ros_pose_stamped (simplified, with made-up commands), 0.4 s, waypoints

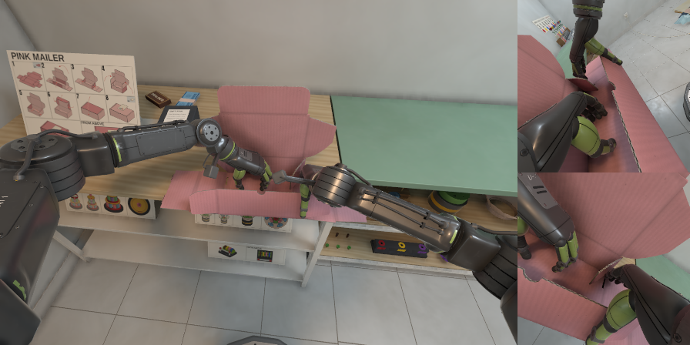R 514 -64 33, 8 12 -99, 100 -3 7, 96, tips 10 -18 120, 19 106 124, 4 107 125, -13 107 122, -28 101 104. L 532 79 20, 1 -2 -100, -17 98 -2, 45, tips 14 -16 125, 20 -75 125, 4 -77 125, -12 -79 122, -28 -81 109. Base. Head 7 48. Camera 96 6 573, 66 8 -74, 12 -99 0
right_pose: {position: {x: 0.5142, y: -0.0639, z: 0.0330}, orientation: {x: -0.714, y: -0.697, z: -0.068, w: 0.015}}
right_gripper: {position: 0.0960}
right_thumb: {thumb_x: 0.0102, thumb_y: -0.0184, thumb_z: 0.1202}
right_index: {index_x: 0.0194, index_y: 0.1058, index_z: 0.1241}
right_middle: {middle_x: 0.0040, middle_y: 0.1065, middle_z: 0.1253}
right_ring: {ring_x: -0.0127, ring_y: 0.1070, ring_z: 0.1216}
right_little: {little_x: -0.0275, little_y: 0.1012, little_z: 0.1039}
left_pose: {position: {x: 0.5322, y: 0.0788, z: 0.0198}, orientation: {x: -0.087, y: 0.996, z: -0.010, w: 0.006}}
left_gripper: {position: 0.0454}
left_thumb: {thumb_x: 0.0140, thumb_y: -0.0156, thumb_z: 0.1247}
left_index: {index_x: 0.0203, index_y: -0.0752, index_z: 0.1249}
left_middle: {middle_x: 0.0041, middle_y: -0.0767, middle_z: 0.1251}
left_ring: {ring_x: -0.0123, ring_y: -0.0786, ring_z: 0.1217}
left_little: {little_x: -0.0278, little_y: -0.0807, little_z: 0.1092}
base: {forward: 0.0000, left: 0.0000, turn_left: 0.000}
head: {pan: 0.120, tilt: 0.840}

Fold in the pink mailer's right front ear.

right_pose: {position: {x: 0.5139, y: -0.0219, z: 0.0245}, orientation: {x: -0.712, y: -0.699, z: -0.055, w: -0.029}}
right_gripper: {position: 0.0947}
right_thumb: {thumb_x: 0.0259, thumb_y: 0.0003, thumb_z: 0.1265}
right_index: {index_x: 0.0213, index_y: 0.1068, index_z: 0.1242}
right_middle: {middle_x: 0.0040, middle_y: 0.1067, middle_z: 0.1253}
right_ring: {ring_x: -0.0127, ring_y: 0.1071, ring_z: 0.1216}
right_little: {little_x: -0.0286, little_y: 0.1047, little_z: 0.1025}
left_pose: {position: {x: 0.5265, y: 0.0803, z: 0.0038}, orientation: {x: -0.082, y: 0.997, z: -0.005, w: 0.001}}
left_gripper: {position: 0.0464}
left_thumb: {thumb_x: 0.0162, thumb_y: -0.0184, thumb_z: 0.1247}
left_index: {index_x: 0.0224, index_y: -0.0807, index_z: 0.1260}
left_middle: {middle_x: 0.0043, middle_y: -0.0813, middle_z: 0.1260}
left_ring: {ring_x: -0.0123, ring_y: -0.0787, ring_z: 0.1217}
left_little: {little_x: -0.0279, little_y: -0.0807, little_z: 0.1092}
base: {forward: -0.0001, left: 0.0002, turn_left: 0.001}
